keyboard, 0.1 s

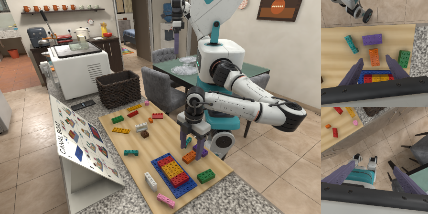R 95 268 1144, 0 100 0, 8 0 100, 128. L 111 544 525, 0 100 0, 62 0 -78, 74. Base. Camera 601, -2 52 85, 100 3 0

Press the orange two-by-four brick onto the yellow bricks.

L> f10 x29
